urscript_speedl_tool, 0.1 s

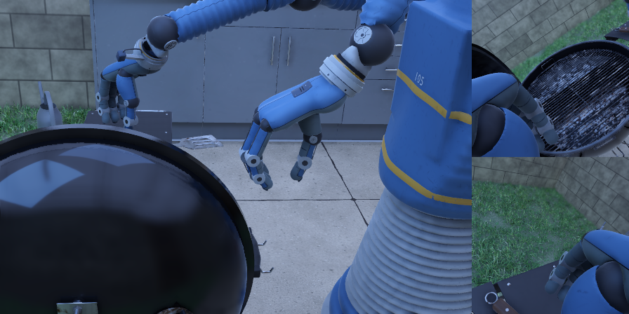R -297 623 1461, -8 99 -7, -66 0 75, 75, tips 26 24 198, 37 125 200, 7 126 200, -22 127 194. L 120 535 1037, 0 100 0, 100 0 10, 43, tips 26 -40 198, 37 -110 200, 7 -110 199, -22 -110 194. Camera 1469, 2 44 90, 100 -5 0

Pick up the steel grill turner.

speedl(in_tool([-0.009, -0.004, 0.092, 0.00, 0.00, 0.00]), a=5) # right
rq_move(130) # right
set_thumb([0.000, 0.000, 0.000]) # right
set_index([0.000, 0.000, 0.000]) # right
set_middle([0.000, 0.000, 0.000]) # right
set_ring([0.000, 0.000, 0.000]) # right
speedl(in_tool([0.002, 0.001, 0.094, 0.00, 0.00, 0.00]), a=5) # left
rq_move(183) # left
set_thumb([0.000, 0.000, 0.000]) # left
set_index([0.000, 0.000, 0.000]) # left
set_middle([0.000, 0.000, 0.000]) # left
set_ring([0.000, 0.000, 0.000]) # left
